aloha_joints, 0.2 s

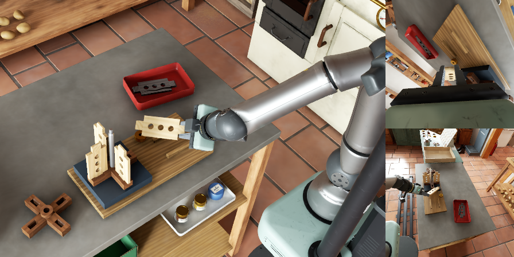R joints -14 0 43 129 -60 41 46, 376 292 142, 68 2 -73, -60 58 -55, 23. Torso joints 371. Base. Camera -283 911 1183, 47 -46 -75, -62 -78 9
[-0.252, 0.000, 0.750, 2.247, -1.039, 0.714, 0.802, 0.21, 0.371, 0.000, 0.000, 0.000]

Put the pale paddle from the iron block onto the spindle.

[-0.256, -0.018, 0.747, 2.214, -1.005, 0.733, 0.462, 0.08, 0.371, 0.000, 0.000, 0.000]
